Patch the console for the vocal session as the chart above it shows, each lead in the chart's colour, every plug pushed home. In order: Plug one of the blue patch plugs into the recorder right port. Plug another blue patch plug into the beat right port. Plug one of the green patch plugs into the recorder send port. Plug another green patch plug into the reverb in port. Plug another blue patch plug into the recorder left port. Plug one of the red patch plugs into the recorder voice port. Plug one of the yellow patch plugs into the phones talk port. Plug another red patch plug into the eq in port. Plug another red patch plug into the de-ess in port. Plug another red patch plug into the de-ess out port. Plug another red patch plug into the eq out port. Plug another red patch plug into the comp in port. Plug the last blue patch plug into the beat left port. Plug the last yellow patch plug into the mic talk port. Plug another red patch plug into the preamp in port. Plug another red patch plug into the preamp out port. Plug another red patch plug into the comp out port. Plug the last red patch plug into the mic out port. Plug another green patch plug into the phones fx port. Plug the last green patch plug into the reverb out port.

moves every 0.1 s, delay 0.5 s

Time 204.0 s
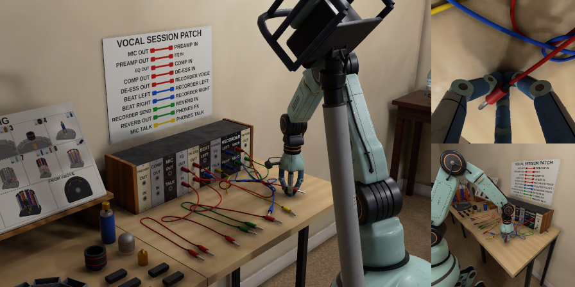C520 R563695660500600501517499599000t500490647i507503648m494503648e580573598

hold
Rt500529479
R500501500t500522484i471484472m529484472
R500502499t500505494i490495489m510495489
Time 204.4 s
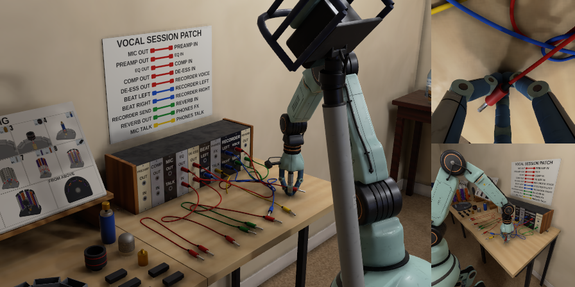C520 R563695660500600500517500599000t500493646i505502647m495502647e580573599

R500502499t500489500i509506498m491506498
Rt500486501i512508500m487508500
Rm488507502
hold
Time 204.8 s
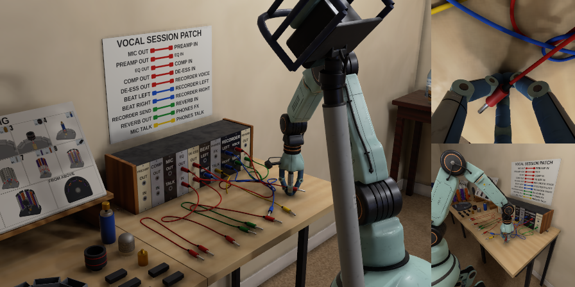C520 R563696660500600500517500599000t500493646i505502647m495502647e580573599

Rt500496501
R500501500i502501501
Rt500498501i502501501m498501501
hold
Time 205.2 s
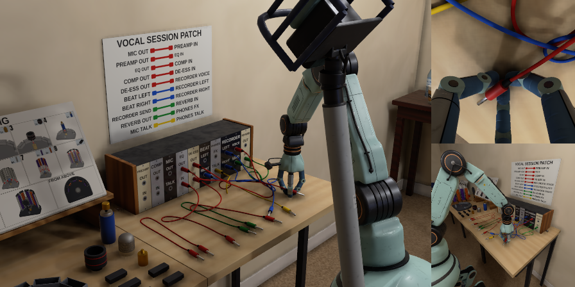C520 R563696659500600500517500599019t500482646i515508646m485509646e580573599

Rm498501501
Ri502501501m497501501
hold
hold
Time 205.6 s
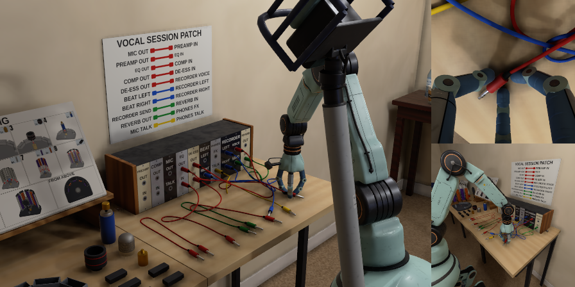C520 R563696659500600500517500599024t500479646i517510646m483510646e580573599

R499500499t500499501i502502501
R498499498i503502501
hold
Rt500501500i500499500m501500500
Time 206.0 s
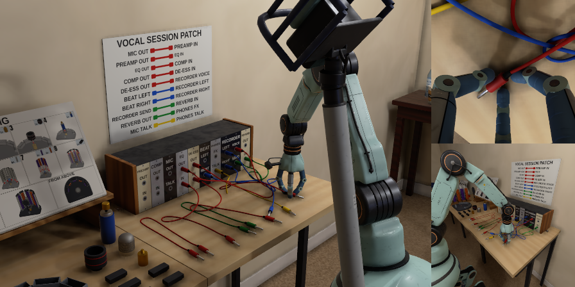C520 R563696659500600500517500599024t500479647i517510646m483510647e580573599

Rt500507499i495497499m506497499
Rt500507499
Rt500507499i495497499m505497499
Rt500501500i500499500m502499500
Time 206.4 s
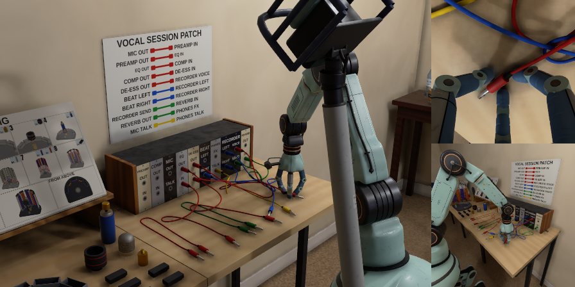C520 R562696659500600500517500599028t500478648i519512647m481511647e580573598

Rt500511494i487492492m513492492
Rt500522487i474484481m526485481
Rt500530480i467480472m532480471
Rt500527483i475482480m523482481
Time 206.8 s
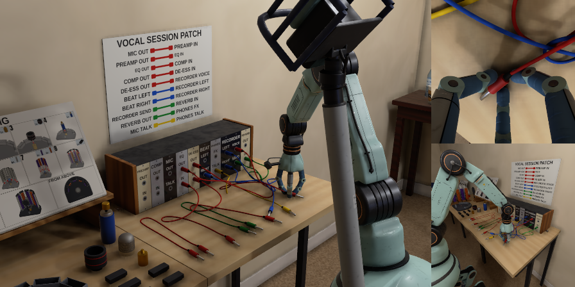C520 R562696659500600500517500599018t500484647i516510647m485509647e580573598

Rt500514492i483492489m516490489
Rt500516490i480490486m519489486
Rt500497504i504504506m495503506
hold
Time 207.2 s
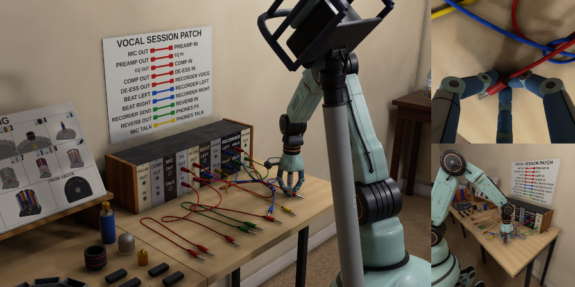C520 R562696659500600500517500599000t500493642i506502640m496503640e580573598

Rt500500502i502503504m497502504
Rt500503501i498500502m501499502
Rt500504500i496498500m503498500
Rt500490500i507504500m492505500
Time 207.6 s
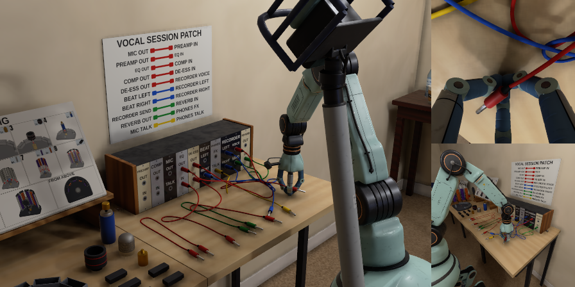C520 R562696659500600500517500599000t500492644i507502642m495503642e580573598

Rt500483499i512507499m487507499
R500499500t500486500i512507500m488507500
Rt500493500
hold
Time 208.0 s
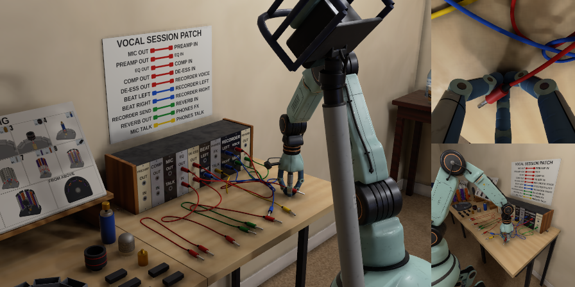C520 R562696659500600500517500599001t500492647i508505647m492505647e580573598

R500499502
R500497503
R500493502
R498489501t500501499i498499499m501499499
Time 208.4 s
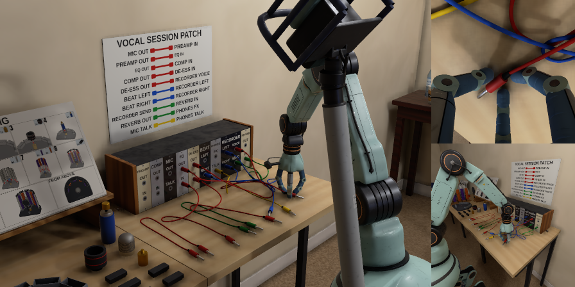C520 R562695659500600500517500599029t500477647i519511647m481511646e580573598

R495488500t500507497i491495496m509495496
R493489498t500502500i498499500m501499500
R492494496t500509497i489493495m511494495
R493500496t500497502i503501502m497502502
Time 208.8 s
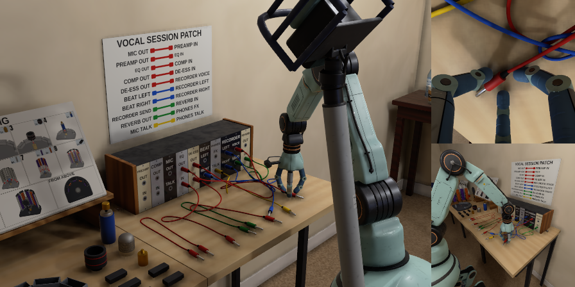C520 R562694660500600500517500599030t500476647i520512647m480512647e580573598

R496501497t500504499i495497498m505497498
Rt500497502i505503503m495503503
Rt500504499i496498499m504498499
Rt500498501i504502502m496502502
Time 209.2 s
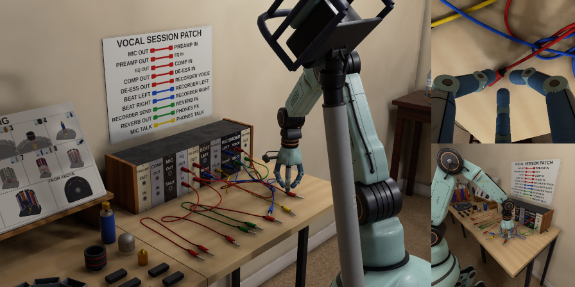C520 R560690659500600500517500599019t500481645i515509645m485509645e580571595

R502500501500501500500t500496501i505503501m496502501
R505500501500504500500m495503502
R508501501500505500500
R507501501500503500500
R505502500
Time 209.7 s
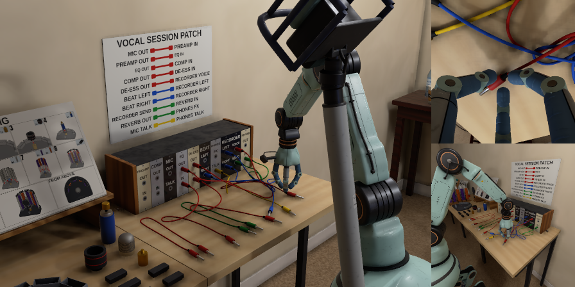C520 R559690658500600500517500599016t500483645i513507645m487508645e580571595

hold
hold
R500501499t500502500i498499500m501499500
R500503499t500503499i497498499m504498499
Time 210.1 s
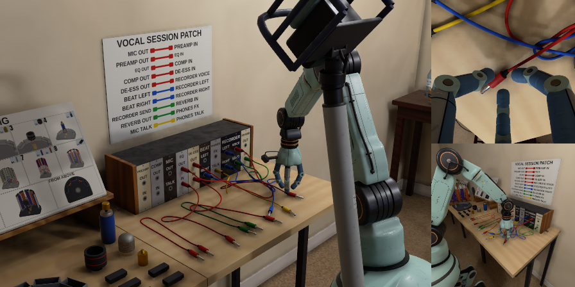C520 R561690658500600500522500598026t500479647i519511646m482510647e581571595

R500506500t500508497i491495496m510494495
R500508500t500503499i497498499m504498498
R501509500t500499501i501501501m497501501
R502509500t500496502
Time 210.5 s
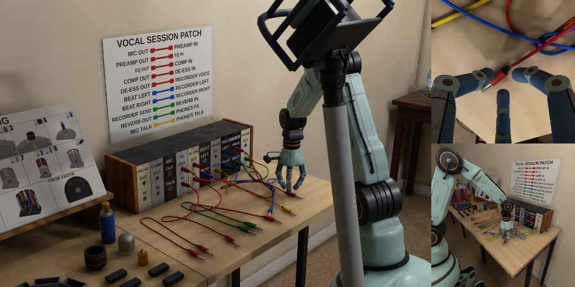C520 R562691658500600500522500597026t500479647i519511646m482511647e581571595

R501508500i503502502
R500506500
hold
R500502500
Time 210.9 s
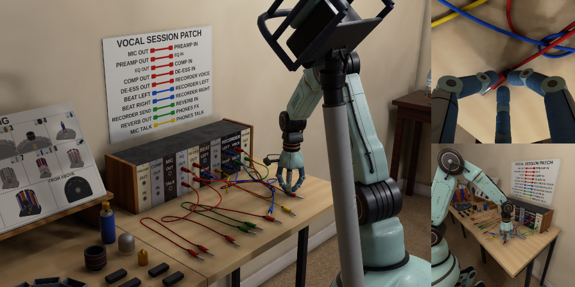C520 R562694658500600500522500597015t500483645i514508645m487507644e580572597

hold
hold
R500499500
R499497500
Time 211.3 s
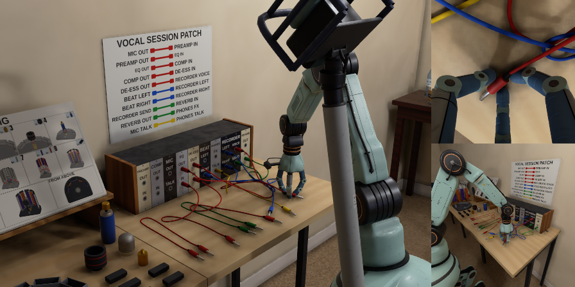C520 R562696658500600500522500597022t500481646i516510646m483509646e580573598

Rt500507497i492495496m508496496
R500499500t500513494i484491491m516491492
Rt500499500i501500500m499501500
Rt500504499i499497500m500498500
Rt500509496i494493497m503495498
Rt500513494i488491493m510492494
R500501500t500511495i490492494m509493495
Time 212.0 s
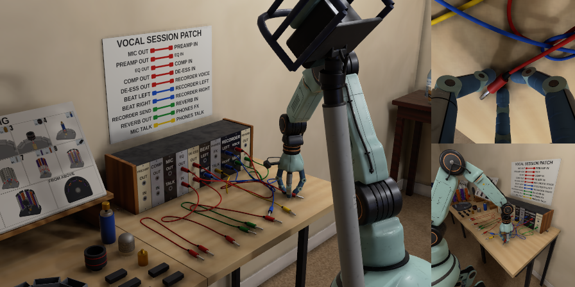C520 R562695658500600500522500597016t500483646i513508645m487508645e580573598

R500503500t500509496i493493495m505494497
R500504500t500506498i497494498m499496501
R500503500t500505498i500496499m496498501
Rm496498502
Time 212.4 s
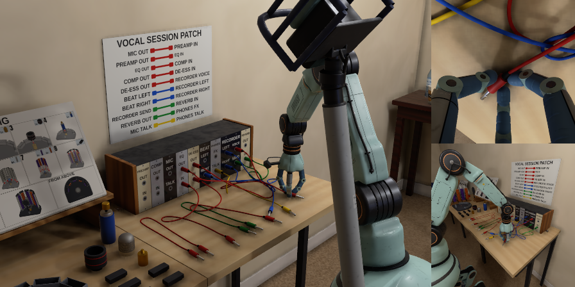C520 R562695658500600500522500597012t500484646i511508645m489507644e580573598

Rt500505498i501496499m495498502
Rt500504499i501497500
Rt500503499i502497500m496498501
Ri502498500m497499500
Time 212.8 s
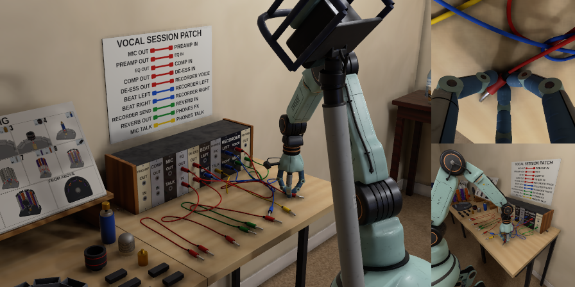C520 R562696658500600500522500597011t500483646i511507645m491507643e580573598

Rt500505498i500496499m500497499
Rt500514493i488490492m513490491
Rt500523486i477483481m524483481
Rt500529481i472480475m529481475
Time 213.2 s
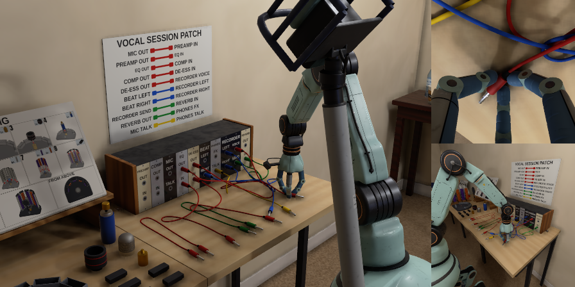C520 R562696658500600500522500597014t500483646i512508645m488507645e580573598

Ri474481477m522482481
Ri476481478m518481482
R500501500t500527483i479482481m515481485
Rt500528482i478481480m515481484
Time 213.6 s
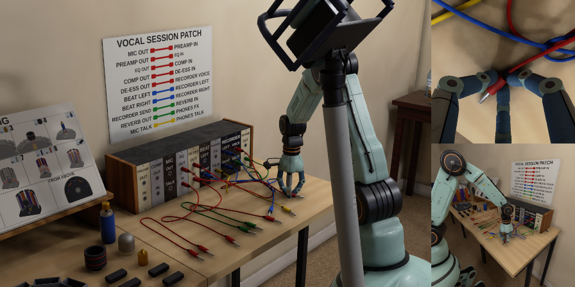C520 R562696658500600500522500597008t500484646i509507644m493506642e580573598

Ri477480479m516480483
Rt500529481
R500498500m516479483
R500494500
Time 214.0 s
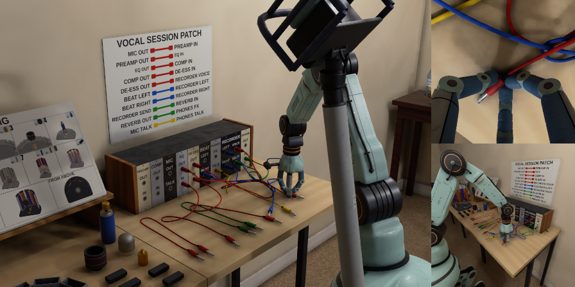C520 R562696658500600500522500597006t500484645i508506643m496507642e580573598

R500487500t500527482i480481482m513480486
R498481500500499500500t500522487i487485489m505483492
R495474500500492500500i488485490m504483493
R490469499500485500500t501525485
R479467496500475500500t501526484i488484489
R469469492499466500500t501527482i486483487m506482491
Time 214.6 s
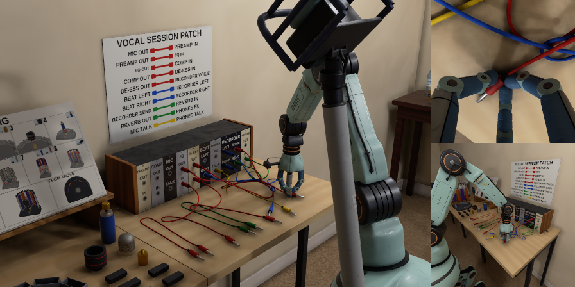C520 R562694658500600500522500597006t500484645i507506643m495506642e580572597

R458474487499460500500t501530480i483481484m509480488
R451481483500458500500t501532477i480480481m512479486
R447487479500456500500t501532478i479479480m513478485
R447492478499456501500t501530480i480479480
